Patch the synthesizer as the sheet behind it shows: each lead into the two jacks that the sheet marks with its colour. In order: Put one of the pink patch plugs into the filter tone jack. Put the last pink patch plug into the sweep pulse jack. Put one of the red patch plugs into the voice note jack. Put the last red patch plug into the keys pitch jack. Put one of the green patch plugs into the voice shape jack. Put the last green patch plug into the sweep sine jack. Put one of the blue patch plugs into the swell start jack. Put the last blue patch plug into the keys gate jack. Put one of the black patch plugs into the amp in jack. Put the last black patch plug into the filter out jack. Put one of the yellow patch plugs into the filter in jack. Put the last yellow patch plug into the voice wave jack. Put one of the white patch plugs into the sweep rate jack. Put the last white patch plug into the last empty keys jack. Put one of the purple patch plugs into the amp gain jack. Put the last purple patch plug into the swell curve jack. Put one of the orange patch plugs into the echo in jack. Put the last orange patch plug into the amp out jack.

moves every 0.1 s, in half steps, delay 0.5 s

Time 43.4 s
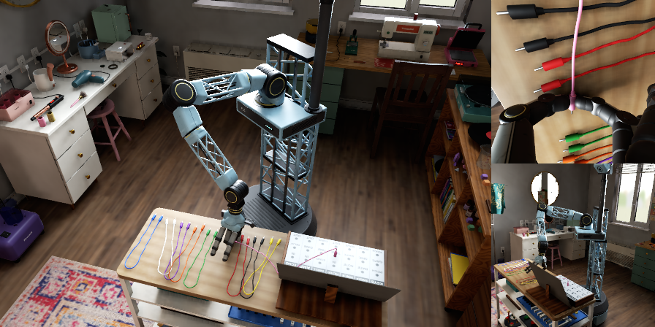C539 R478852537493599488452486413006t500483658i530624657m500513661r470624657e424704606

R500452500t500507497i500492506r500492505
R500448500t500508496i500492505m500488494r500492505
R500462500i500492505m500487493r500492505
R500480500t500508496i500492505r500492505
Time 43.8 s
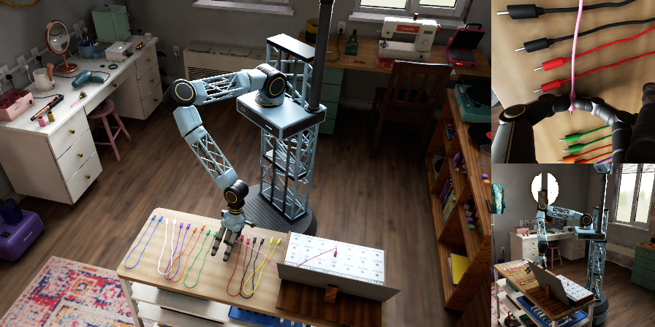C539 R478852537493599488452486413004t500484657i530619662m500512659r470618662e424704606

Ri500492505r500492505
Rr500492504
hold
hold
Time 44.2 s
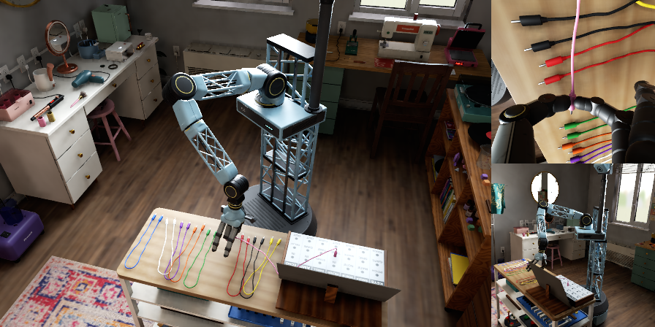C539 R478843537493599488452486413004t500484657i530609669m500511660r470608669e425696608

R501486502500504500500t500511494i500501499m500482489r500500499e494494508
R501470502500508500500t500512493i500503498r500503499
R500442500502518499500m500480488r500504498
R504420499502528499500t500513493i500501499m500479487r500504498
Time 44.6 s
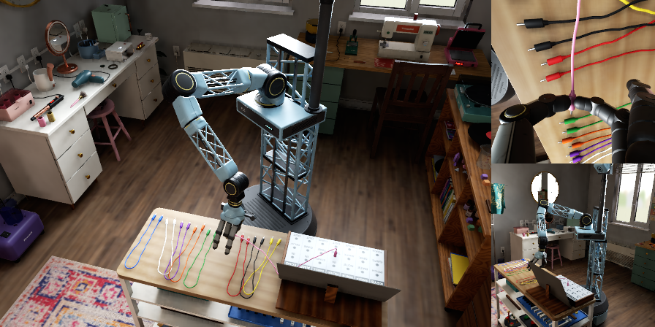C539 R478841537493599488452486413004t500484658i530600675m500511660r470598675e425694609

R516414498501536497500t500513492
R531428497503538497500t500514492m500478486
R549456493503540497500e525480480
R562482490503540497500t500514491i500499500m500477484r500499501
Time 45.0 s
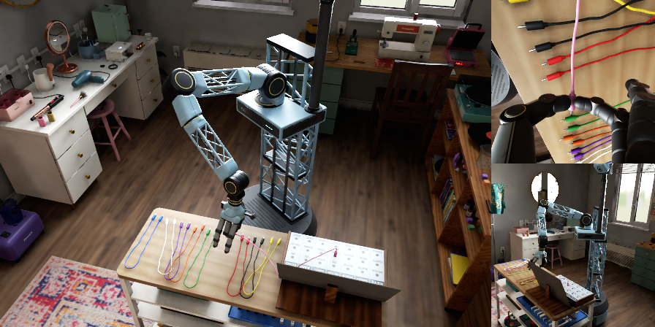C539 R478838538493599488449486415004t500484658i530600674m500511660r470597675e424693610

R568496493501540496500
R566498494495538493500t500515491i500498501m500476483r500498501
R563498497483536487500e506502492
R559498498471534483500t500516490i500498501m500474482r500497501e472530516
